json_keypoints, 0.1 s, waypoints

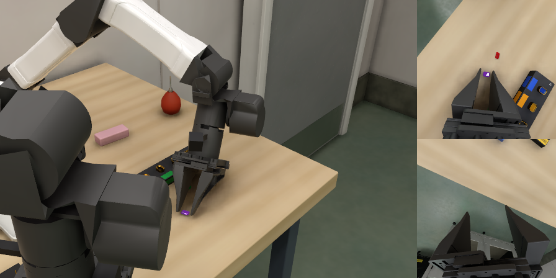R 397 -295 972, -3 2 -100, -5 100 2, 75. L 492 48 866, -11 -55 -83, -98 18 1, 23. Camera 604 -558 1400, -11 84 -54, 99 14 2
{"right": {"points": [400.6, -297.0, 1092.1, 399.5, -342.4, 971.3, 395.2, -247.5, 973.0]}, "left": {"points": [504.7, 114.4, 965.5, 470.9, 51.7, 866.6, 513.1, 44.0, 866.3]}}

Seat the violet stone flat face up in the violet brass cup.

{"right": {"points": [400.4, -297.0, 1091.8, 399.1, -342.5, 971.0, 394.8, -247.6, 972.7]}, "left": {"points": [513.5, 112.8, 963.9, 474.0, 55.0, 864.1, 515.2, 43.1, 863.9]}}
